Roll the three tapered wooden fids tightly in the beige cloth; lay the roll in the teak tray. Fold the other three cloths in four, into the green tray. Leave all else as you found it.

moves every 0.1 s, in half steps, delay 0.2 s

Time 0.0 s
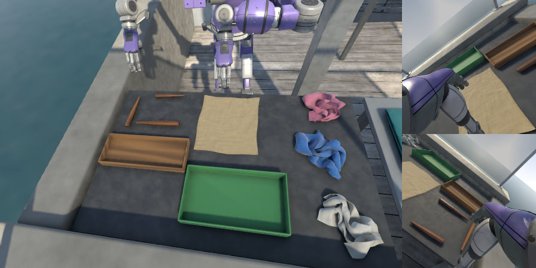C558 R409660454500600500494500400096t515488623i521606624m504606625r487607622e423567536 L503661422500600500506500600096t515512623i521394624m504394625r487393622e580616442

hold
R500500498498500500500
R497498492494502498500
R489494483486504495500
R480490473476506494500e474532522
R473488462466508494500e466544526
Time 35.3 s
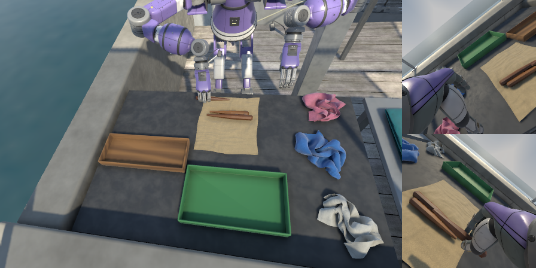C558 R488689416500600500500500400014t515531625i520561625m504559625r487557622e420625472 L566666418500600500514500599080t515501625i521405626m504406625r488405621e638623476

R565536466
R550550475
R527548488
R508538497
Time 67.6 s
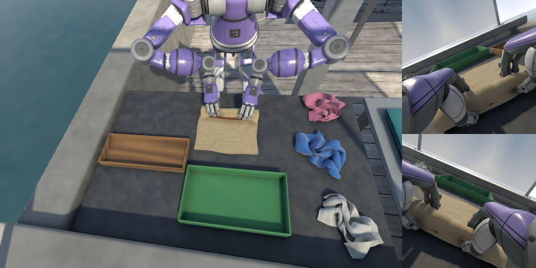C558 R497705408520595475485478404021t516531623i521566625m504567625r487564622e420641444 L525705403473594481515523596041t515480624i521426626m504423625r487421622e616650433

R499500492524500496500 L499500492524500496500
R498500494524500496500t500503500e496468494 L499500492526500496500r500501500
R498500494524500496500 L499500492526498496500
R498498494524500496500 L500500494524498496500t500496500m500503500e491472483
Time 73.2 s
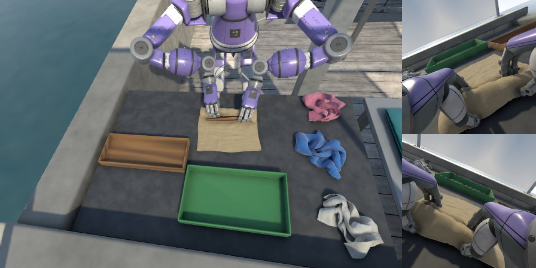C558 R497705408521595479484482403033t515523624i521571626m504572626r488571622e420639444 L525706403475596492515512598051t515485624i521419625m504419626r488422622e615646431

Lt500498500
Lr500502500
Lr500502500
Lm500501500
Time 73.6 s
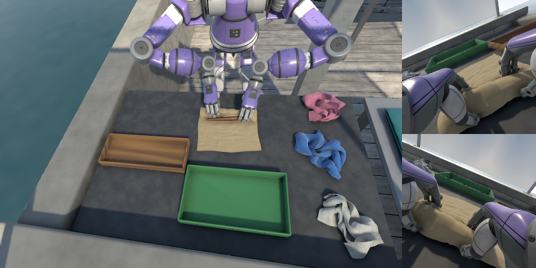C558 R497705408521595479484482403035t515522624i521572626m504572626r488573622e420639444 L525706403475596492515512598048t515484624i521421626m504421626r488425622e615646431

R500498500 L500498500
R500492500e500490496 L500492500t500499500i500501500m500500499r500499500
R500482500t500499500i500501500m500501500e498484496 L500482498t500502500i500499500m500498500r500495500
R496468498506500500500e492472497 L504466496504500498500t500503500i500497500m500496500r500493500e503472492
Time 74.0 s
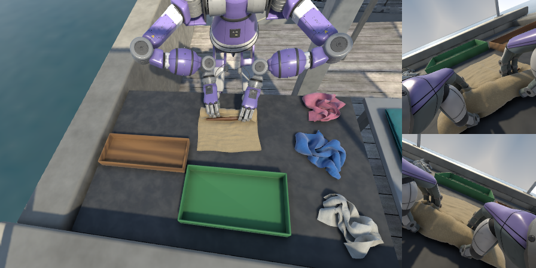C558 R497705408521595479484482403035t515522624i521572626m504572626r488573622e420639444 L525706403475596492515512598047t515484625i521422626m504422626r488426622e615646431

R492456493514500501500t500498500i500502500m500502500r500502500e488458501 L506454494508500497500r500494500e505458488
R491458491520500501500e488452503 L509456493512500495500r500496500e503456488
R487466489526500502500t500498500i500502500m500502500r500502500e488450505 L509462491517500493500
R485476485528500502500e494456504 L507474484519500491500t500501500
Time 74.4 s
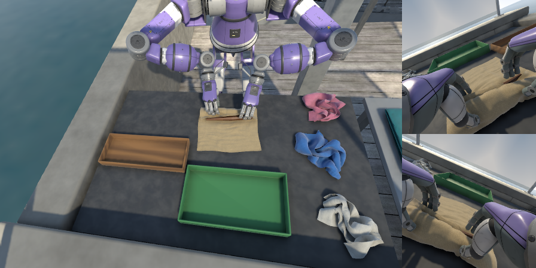C558 R496698407520597485484488402038t515520624i521573626m504573626r488574622e418633443 L526698402476597496515508598052t515486625i521420626m504419625r488419622e616641429

R487484481526500502500t500498500i500502500m500502500r500501500e498462500 L503484480519500489500m500501500
R488490475526500504500i500501500 L502490474519500487500
R488492469526500506500i500501500r500501500 L502490470519502487500t500499500m500501500r500501500
R487494463528498506500r500501500 L501494464521502487500t500495500i500503500m500501500
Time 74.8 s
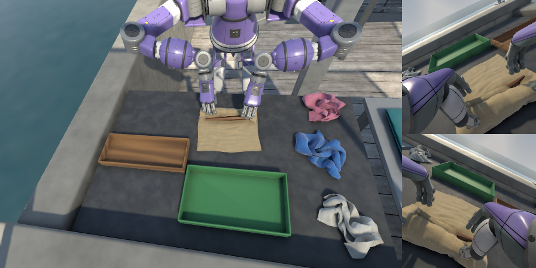C558 R493693405519598504484507401042t515519624i521575626m504575626r488575622e417624444 L527693399483598509515494599053t515487625i521419626m504419625r487418622e615633426

R487494457528498508500t500499500i500501500m500501500r500501500 L499496458523502486500t500498500i500502500m500502500r500502500
R489496455524498508500r500501500 L499496454521502485500t500496500i500503500r500502500
R489496451524496508500 L498496448521504485500t500499500m500502500r500502500
R489500451523496510500 L498498448521504485500t500496500i500503500r500502500
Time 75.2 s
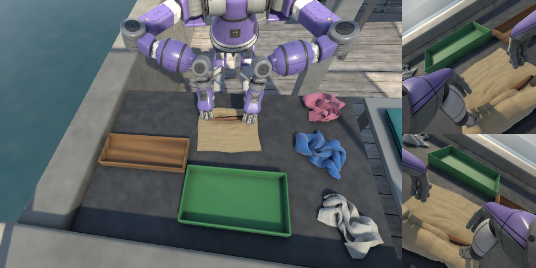C558 R490692397514596523485525404043t514518624i521576626m504576626r487576622e420618441 L528692391493597524515477596049t515485625i521421626m504421625r488420622e609628422

R491500451519496509500e540486469 L498500450519504485500t500499500i500501500m500502500r500502500
R493500459516496507500e532492476 L497500460515502487500
R496500474510498505500e523498484 L498500474509502493500t500501500m500501500
R497500488 L499498486504500496500
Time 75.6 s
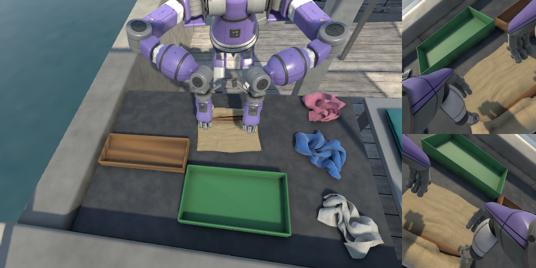C558 R488691387508592539486539409044t514517624i521576626m504577626r487577622e427616434 L527691381504592539515461591044t515482625i521423626m504423625r488422622e598626417

hold
hold
L500502502
R500500498t501501500i500499500m500499500r500499500 L500502498t500499500i500501500r500502500
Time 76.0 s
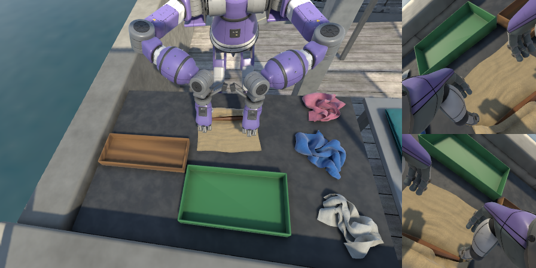C558 R487691385506591542485542411044t514517624i521576626m504577626r487577622e430616432 L527691379507591542514458589045t515483625i521423626m504423625r488422622e594626416

R499500488496498500500 L501500490496498500500i500502500m500501500
R498500474492494501500t500503500i500497500m500497500r500497500 L499500480492496501500t500497500i500503500m500503500r500503500
R495502460488492501500t500503500m500499500r500497500 L500502470488494501500t500497500m500501500r500503500e496494498
R493506451484492503500t500504500i500497500m500498500r500495500 L501506462484492501500t500495499i500503499m500501499r500505500
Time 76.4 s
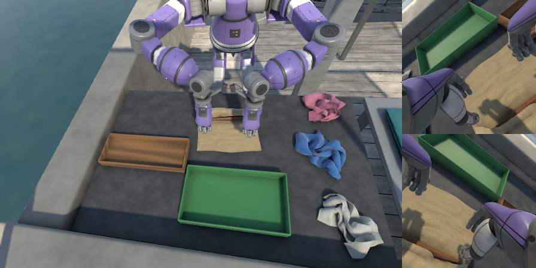C558 R487691383506591540486540410043t515518624i521576626m504576626r487576622e430616432 L527691377506591540513459590043t515482625i521424626m504424625r488424622e594626416

R494508449482494503500t500503500i500496500m500495500 L501508458480492501500t500496500i500504500m500504500
R494510449478494502500i500497500m500498500r500495500 L499510458478492502500i500502500m500501500r500505500
R495516454476494500500t500503499i500497499m500498499 L499516462476494502500t500497500i500502500m500501500
R495522458474496500500t500503500i500495500m500496500r500496500e502512498 L500520466474496502500t500497500i500503500m500503500r500504500
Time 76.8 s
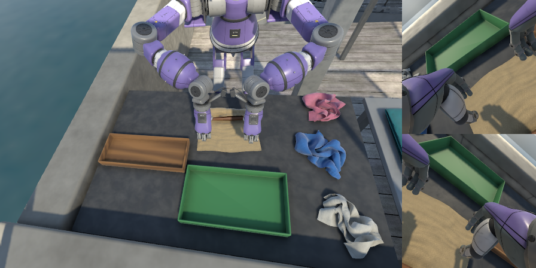C558 R486693372502596529491529405035t515522624i521571626m504572626r488571622e432617431 L527693369503596529508471595035t515477624i521428625m504427625r488429622e593626415

R496526466472498502500t500504500m500495500 L500526472474498502500t500496500i500505500m500505500
R500530476474498502500m500495500r500498500 L500530476474498502500t500496500r500502500
R499540484478500500500t500503501i500498500m500497500 L499542484478500502500i500503500m500505500
R499548490482500501500t500502500i500497500 L499548490482500501500t500497500m500501500r500501500
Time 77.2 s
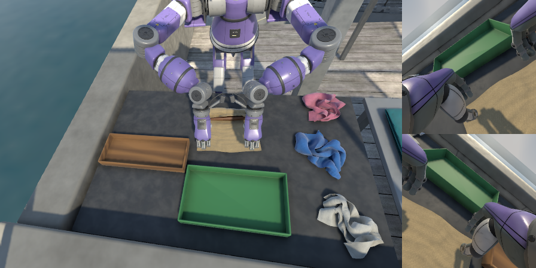C558 R484698363500599510493510401027t515525624i521567626m504568625r488567622e433620430 L527698361501599510506490599028t515474624i521432625m504430625r488433622e593629415

R500540496t500503499i500497499m500498499 L500540496t500496499i500502500m500501500e494520502
R500526498496500500500t500501500i500501500m500499500 L500526498t500499500i500501500e494508500
R500514500i500502500 L500512498t500501500m500502500
L500506500
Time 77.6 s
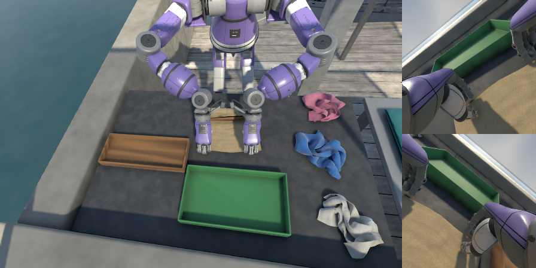C558 R484706361499600500494500400021t515529624i521563625m504565625r488566622e433627430 L527706358501600500506500600021t515470624i521435625m504433625r488434622e592635416

L500500500
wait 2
R500502500 L500502500
R500504500 L500504500
L500506500
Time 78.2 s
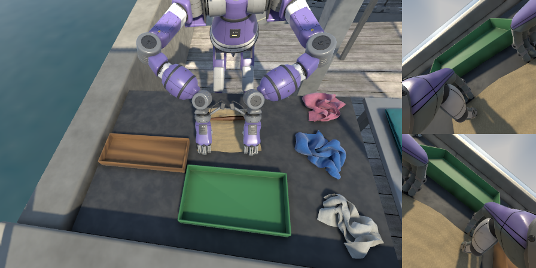C558 R484707361500600499494499400022t515528625i521566625m504565625r488566622e433628430 L527707358501600500505500600022t515471624i521435625m504435625r488434622e592635416

R500504500 L500504500
R500506500 L500504500
R500506500t500502500i500498500m500498500r500498500 L500506500t500498500i500501500m500502500r500502500
Rt500505499r500493500 Lt500496499i500502499m500501499r500506500
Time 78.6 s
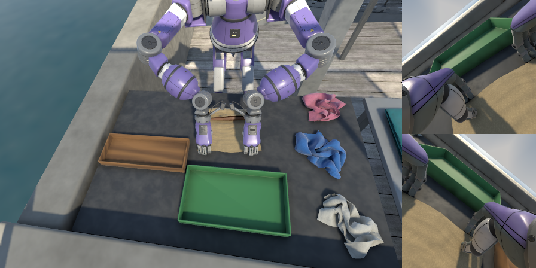C558 R484708361500600499494499400022t515528625i521566625m504565625r488566622e433629430 L527708358500600500505500600022t515472624i521435625m504435625r488434622e592636416

Rt500502500m500499500r500498500 Lt500499500i500501500m500501500r500502500
Lt500497500i500502500r500505500
Rt500502500i500498500m500498500r500501500 Lt500500501i500500501m500501501r500499500
Rt501503499r500495500 Lt500499500m499500500r500503500
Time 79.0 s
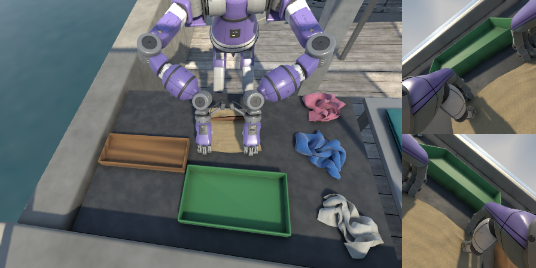C558 R484708361500600500494500400018t515530624i521564625m504563625r488562622e433629430 L526708358500600500506500600019t515470624i521436625m504436625r488438622e592636416

Rt501508498i500495499m500497499 Lt501493498i500503499m500502499r500503500
Rt501509498i500495499m500497499r500495500 Lt501490497i500505498m500503499
hold
Ri500497499r500498500 Lt500495499
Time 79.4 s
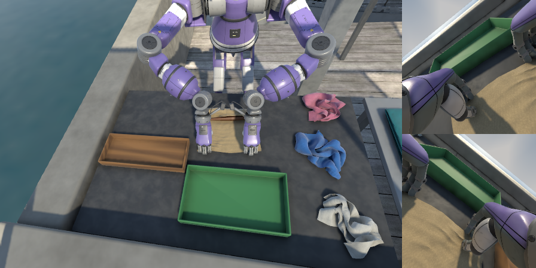C558 R484708361500600500494500400012t515534623i521561625m504561625r488559622e433629430 L526708358500600500506500600015t515467624i521438625m504437625r488441622e592636416

Rt500502499r500498500
R500504500t500502500i500498500m500498500 L500504502
R500504500i500498500 Lr500501500
Rr500499500 L500506500i500501500m500501500
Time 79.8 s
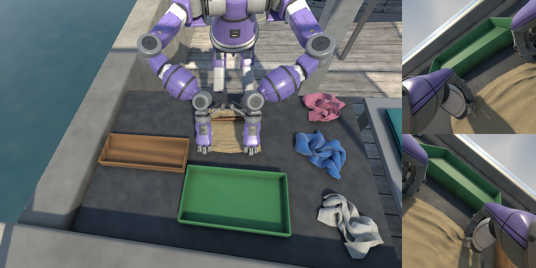C558 R484709361500600499494499400004t516540622i521557624m504559624r488556622e433629430 L527708358500600500505500600005t516460622i521441624m504439624r488442622e592636416

Ri500498500m500499500r500498500
Rt500499500i500499500 Li500501500
R500506500t500501500m500499500r500498500 Lt500499500
Rt500502500i500498500m500498500 Lr500501500
L502504502i500501500m500501500
Rt500503499i500497499r500499500
R498504500t500504499i500497499m500498500r500498500 L500506500
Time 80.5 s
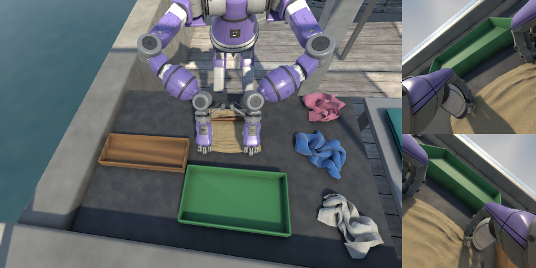C558 R485708361500600499494499400001t516540623i521556625m504556625r488553622e433629430 L526708358500600500505500600004t516460622i521442624m504440624r488443622e592636416

Li500502500
Lt500499500
Ri500497499
Rt500504499 Lm500501500r500501500
L500504502t500499500
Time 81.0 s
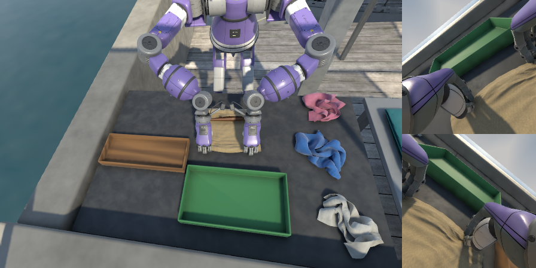C558 R484708361500600499494499400000t516541623i521555625m504555625r488551622e433629430 L527708358500600500505500600002t516459622i521443624m504441624r488444622e592636416

R500506500
Ri500496499 Li500502500r500501500
R498504500m500499499r500499500 L500506500t500499500m500501500
hold
Lr500501500
Rm500499500 Lt500499500i499502500m500501500
hold
Lr500501500
Lt500498499m500501500
Rt500506498i499495499m500499500 L502506502t500497499i500503499m500502500r500501500
R500500500t500507497i499495498 L502502502t500496499i500504499
R500494502502500500500m500498499 L504496504502502500500
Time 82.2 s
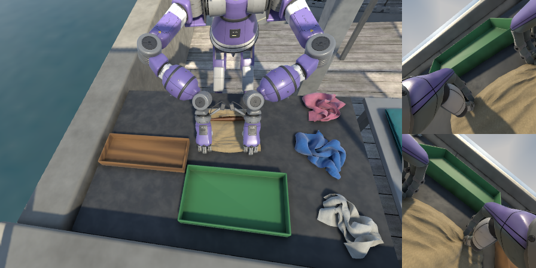C558 R484708361500600499494499400000t516541623i521555625m504554624r488551622e433629430 L526708358500600500505500600000t516457622i520445624m504443624r488447622e592636416

R500486502t501508498i500494498 L502488504t500496499m500501500r500501500
R500480502t501507498 L502482504i500504499m500501500
R502480506 L500480506m500502500r500502500
R502482506r500499500 L499480508498500500500t501496499
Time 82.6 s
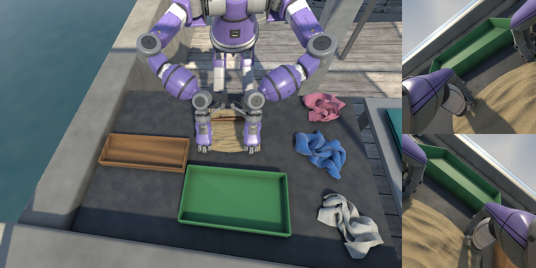C558 R484707361500600500494500400000t515542623i521555625m504554624r488550622e433628431 L527707359500600500506500600000t515456622i521446625m504445624r488447622e593635416

R500486504t500495502i500501501m500502502 L500486506t500502502i500503501m500503501r500505500
Rt500499502i499497501m500498502r500497500 L502494502m500503501
R500498502t500497501i499499500m500502501r500501500 Li500503500m500501501r500499500
Rt501504499i499496498m500498499 Lt501497499i500504498m500501499
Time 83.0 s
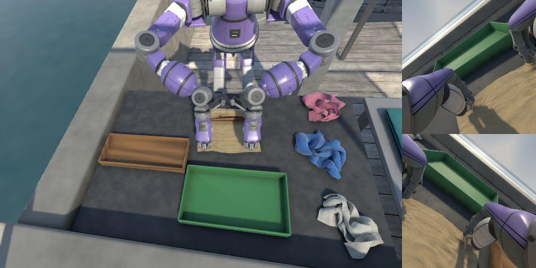C558 R485703362500600500494500400000t515544623i522554625m504553624r488550622e431626431 L527704360500600499506501600000t515456623i521446625m504447625r488450622e594634416

Rt501510497i500492497m500496498 Lt501491497i500507497m500503498
R500500500t501512496 L500500500t501490497
Rt501508498i500500499m500499500r500502500 Lt501494498i499504498m500501499r500498500
Rt501501499i500504500m500504501r500504500 Lt501501500i499499500m500497501r500496500
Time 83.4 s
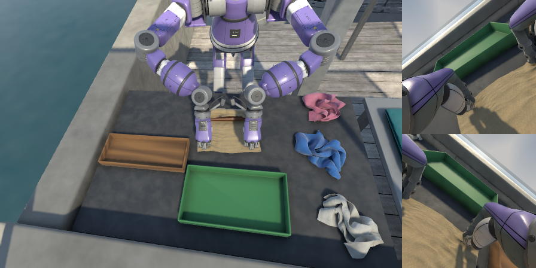C558 R485703363500600500494500400000t515540624i520550625m504553625r488550622e431626431 L527703360500600500506500600000t515458624i521448626m504448625r488450622e595634416

Rt501496500i501508501m500506501r500505500 Lt501506501i500496500m500495501r500495500
Rt501496500i500507501r500504500 Li500497500
Ri500507501
Ri500508501
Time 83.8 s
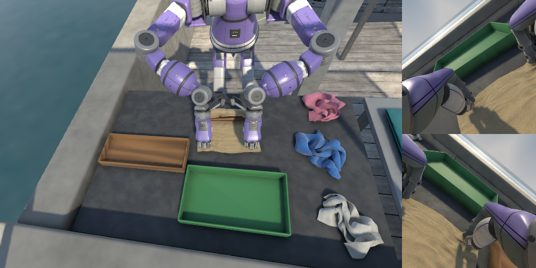C558 R485703363500600500494500400000t514541624i521550626m504552625r488553622e431626431 L527703360500600500506500600000t515457624i521447626m504448625r488447622e595633416

Ri500507501
Rt500499500i500504499m500502500r500502500 Lt500503500i500497500m500497500r500497500
R500500502t500498500i500507500m500503500r500503500
Rt500499500i500504499m500501500r500502500 L498500502
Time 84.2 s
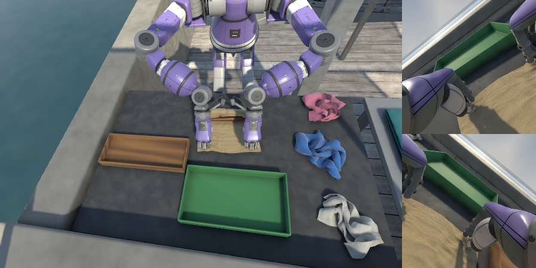C558 R485703363500600500494500400003t515538624i521555627m504556625r488556622e431626431 L527703360500600500506500600003t515462625i521444625m504444625r488444622e594633416

R500502502t500496500i500504499m500504500r500504500 Lt500503500i500497500m500497500r500497500
Rt500497500m500502500r500502500 L498502502
R500502502498500500500t500494500i500504499m500505500r500505500 Lt500505500i500495500m500495500r500495500
R500502502t500497500i500502500m500502500r500502500 L500502502498500500500t500502500i500498500m500498500r500498500
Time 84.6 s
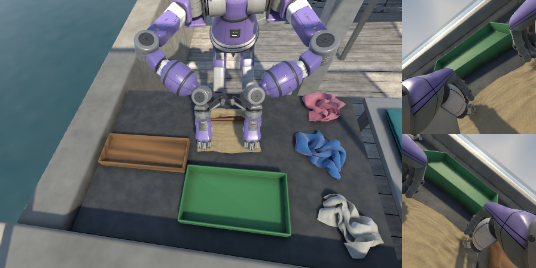C558 R485703363500600500494500400008t515536624i521560626m504558625r488559622e431626431 L527703360500600500506500600008t515465625i521441625m504442625r488441622e594633416

R500504502t500494500i500505500m500506500r500506500 L500502502t500505500i500495500m500495500r500495500
R500506502498500500500t500497500i500503500m500503500r500503500 L500506502t500502500i500498500m500498500r500498500
R500510502t500495500i500505500m500506500r500505500 L500510500t500506500i500495500m500495500r500495500
R502516502498500500500t501498500i500503500m500502500r500502500 L500514500498500500500t500502500i500498500m500498500r500498500
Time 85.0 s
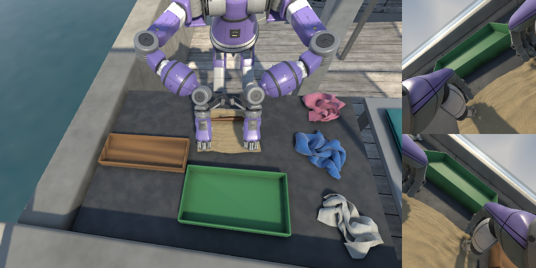C558 R485703363500600499494499400016t515531624i521562625m504562625r487563622e431627432 L527704361500600499507501600016t515469625i521438625m504437625r488437622e594634417

R502516500t501497500i500503500m500503500r500503500 L500514502t500504500i500496500m500496500r500496500
R500514500 L500512502
R500506500t500498500 L500506500
L500504500
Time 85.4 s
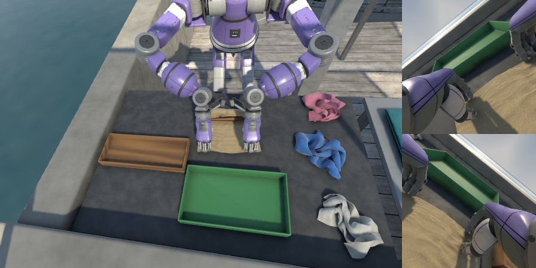C558 R485706364500600498493498400026t515527624i521567625m504567625r487568622e431629432 L527706361500600498506502600025t515473625i521433625m504433625r488432622e594636417

hold
hold
hold
R500502500
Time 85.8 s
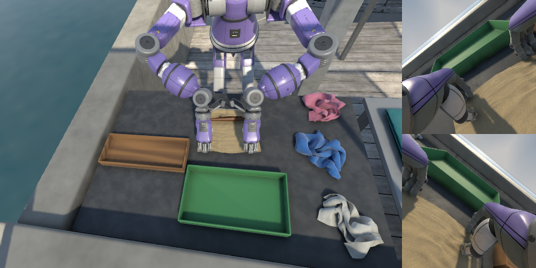C558 R485707364500600498494498400029t515525624i521568625m504569625r487569622e431629432 L527707361500600498506502600029t515475625i521431625m504431625r488430622e594636417

R500504500 L500504500
R500506500 L500506500
R500506500 L500506500
R500506500 L500506500
R498506500m500499500r500499500 Lt500498500m500501500r500502500
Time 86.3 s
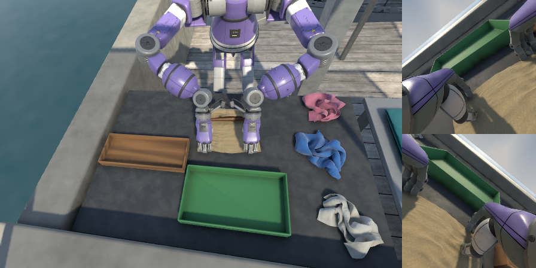C558 R485708364500600498494498400029t515525624i521568625m504569625r487569622e431630432 L527708361500600498506502600029t515475625i521431625m504431625r488430622e594637417

R498508500t500504500i500499500r500495500 Li500502500m500502500
Rt501512498i500494499m501497499r500494500
Rt502519495i500490497m501495498 Lt501498500
Rt502519494i500490497m500494498r500497500 L500508498m500501500r500502500
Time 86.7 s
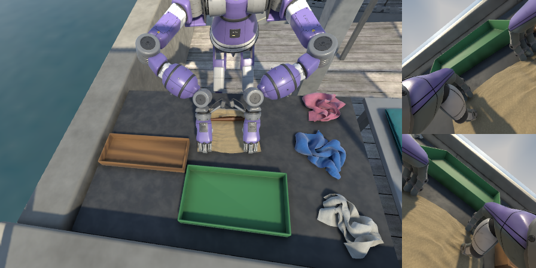C558 R485708364500600498494498400027t515525624i521568625m504568625r487566622e431630432 L527708361500600498506502600028t514475625i521432625m504432625r488432622e594637417

Rt501514495i500492498m500494499r500498500 Lt501495499i500502500m500501500r500505500
Rt500505499i500497500m500497500r500498500 L502506500t502488497i500506499m500503499r500506500
R500504500t499500501r500498500 Lt502481495i499509497m500505498
Rt499495503i500501501m500500501r500497500 Lt501485496
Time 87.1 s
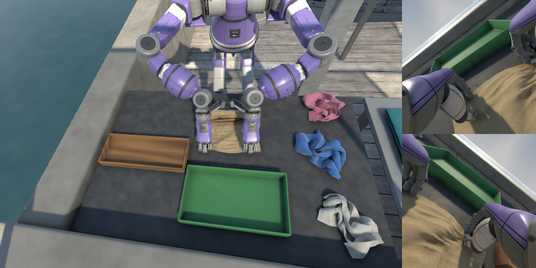C558 R485709364500600498494498400000t517544619i521557622m504561623r487562622e431630432 L526708361500600498507502600024t515473624i521434625m504433625r488435622e594637417

R500506500t499494502i500502501r500497500 Lt500494498i500503499r500502500
Rt499494503i500503502r500497500 L500502500t500503501i500499501m500501501
R500506500500500500500t499494503i500504502 L500504498t499507502i500497501m500499501r500502500
Rt499494503m500501502 Lt499507502i500497501
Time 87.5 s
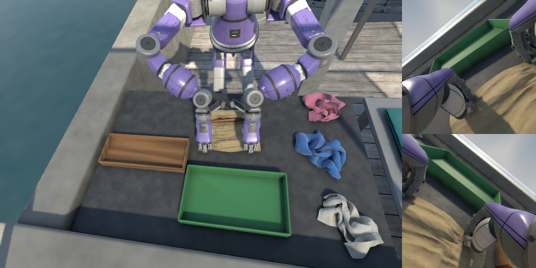C558 R485709363500600497493497400002t516541621i521557623m504560623r487559622e431630432 L527709361500600498506502600003t516457620i521441623m504438623r488439622e594637417

Rm500500501r500498500 L500506500t499506502i500497501
R498508502i500502501 Lr500501500
R498508502t500494502r500499500 L500506500500500500500t500501501i500498501m500499501
Rt500492502i500503501m500502501r500504500
R498506502t500491502i500504501m500503501r500507500 Lt500502501
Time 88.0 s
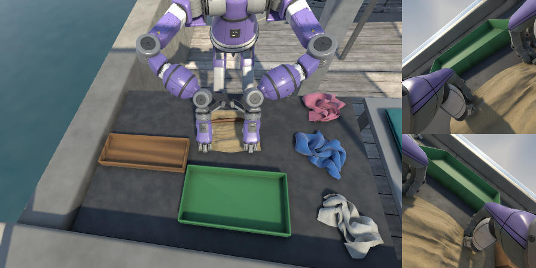C558 R485708363500600497494497400005t515540623i521559625m504560625r487556622e431630432 L527708361500600497506503600009t515463622i520440624m504438624r488441622e594637417

Rt500490502i500504501m500504501r500508500
Rt499490501i500504500 Lt500504501
Rt499490501i501504500m500503500 Li501498501
Rt499490501 Lt500505501
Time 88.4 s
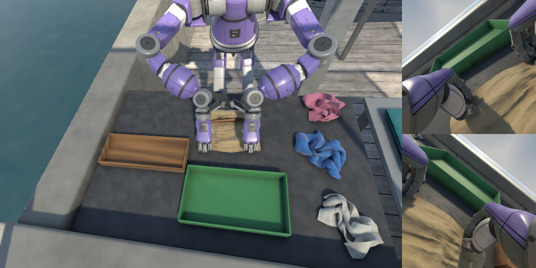C558 R485708364500600497494497400010t516537623i521562625m504562625r487562622e431630432 L527708361500600497506503600009t515463622i520440624m504438624r488441622e594637417

Rm500501500r500499500 L500506500i500497501
Rt500500501i500498500m500499500r500495500 Lt500500501i500500501m500500501
Rt501510498i499493498m500496499r500494500 Lt501495499i500502500m500501500
Rt502518495i499488497m500494498 L500506500t501489497i500505499m500503499
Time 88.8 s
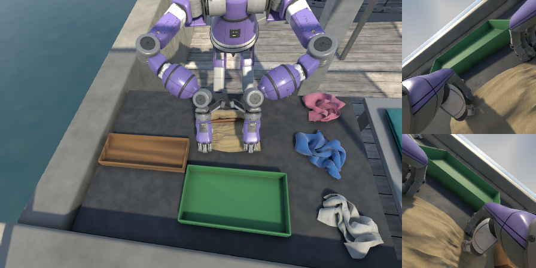C558 R485708363500600497493497400019t515531623i522566625m504565625r487564622e431630432 L527708361500600497506503600010t515464623i521440624m504439624r488441622e594637417

Rt502519493i499489496m500494498 Lt501491497m500503499r500502500
R500504498t501513495m500495499r500499500 Lt501493498i500505499m500503500
Rt501510496i500494498r500498500
Lt500499500i500502500r500502500
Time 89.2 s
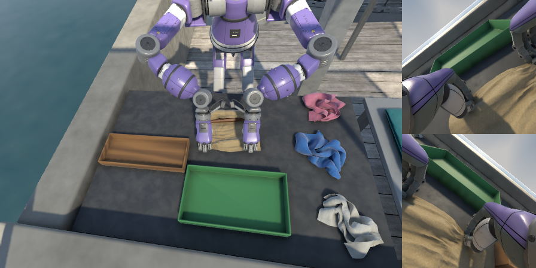C558 R485709364500600498494498400000t516543620i521557623m504558623r487559622e431630432 L527709361500600497506503600000t516456620i521444623m504441623r488442622e594637417

R500504500t501508497m500498499r500498500 Lt500501501i500501500
R500506500t500505499i500495499m500499500 Lt500503502i500500501r500502500
Rt500502500i500497500r500499500 Lt499504502i500499501
Rt500499501i500499500m500500501r500499500 L500508500t499504502m500500501r500502500
Rt499498501i500499500r500498500 L500508500t500503501
Lt500503501i500498501
Rt500498501 Lt500505502i500497501m500499501r500496500
